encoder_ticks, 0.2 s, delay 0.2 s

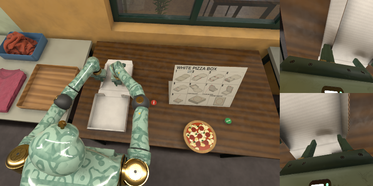R joints 98 3 -95 45 -121 100 10, 644 -59 40, 0 -1 -100, 2 -100 1, 70. L joints 84 -1 -47 38 83 -119 -112, 673 100 38, 3 0 -100, 1 -100 0, 0. Torso joints 233. Base. Camera 139 -273 997, 42 7 -90, 10 -99 -3
3163,2081,968,2559,673,3187,2164,70,3000,2038,1510,2476,2998,700,778,0,233,0,0,2048

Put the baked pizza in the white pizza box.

3221,2137,976,2695,682,3242,2061,70,3008,2096,1517,2580,3133,543,897,0,234,0,0,2047
